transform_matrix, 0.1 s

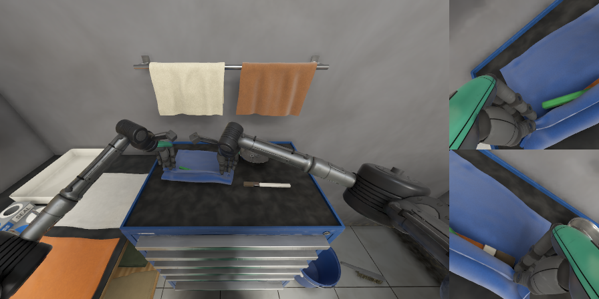R 515 9 158, -12 10 -99, 99 -8 -12, 0, tips 14 39 126, 19 50 125, 4 50 125, -12 47 122, -28 49 110. L 536 216 159, -14 -8 -99, -99 10 13, 0, tips 17 -40 125, 24 -53 126, 5 -51 125, -12 -46 122, -27 -49 109. Base. Head 0 36. Camera 100 0 578, 79 0 -61, 0 -100 0
right matrix: 0.092 0.989 -0.116 0.515 0.992 -0.080 0.100 0.009 0.090 -0.124 -0.988 0.158; gripper: 0.000; thumb: 0.014 0.039 0.126; index: 0.019 0.050 0.125; middle: 0.004 0.050 0.125; ring: -0.012 0.047 0.122; little: -0.028 0.049 0.110
left matrix: -0.089 -0.987 -0.136 0.536 -0.992 0.100 -0.076 0.216 0.089 0.128 -0.988 0.159; gripper: 0.000; thumb: 0.017 -0.040 0.125; index: 0.024 -0.053 0.126; middle: 0.005 -0.051 0.125; ring: -0.012 -0.046 0.122; little: -0.027 -0.049 0.109
base: 0.000 0.000 0.000
head: -0.001 0.629

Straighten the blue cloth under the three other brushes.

right matrix: 0.092 0.988 -0.124 0.519 0.992 -0.080 0.100 0.009 0.089 -0.132 -0.987 0.158; thumb: 0.017 0.065 0.115; index: 0.019 0.037 0.120; middle: 0.005 0.044 0.123; ring: -0.012 0.048 0.122; little: -0.028 0.050 0.109
left matrix: -0.088 -0.986 -0.141 0.538 -0.992 0.099 -0.076 0.215 0.089 0.133 -0.987 0.159; gripper: 0.001; thumb: 0.017 -0.063 0.115; index: 0.020 -0.038 0.120; middle: 0.005 -0.046 0.122; ring: -0.012 -0.047 0.122
head: -0.003 0.629
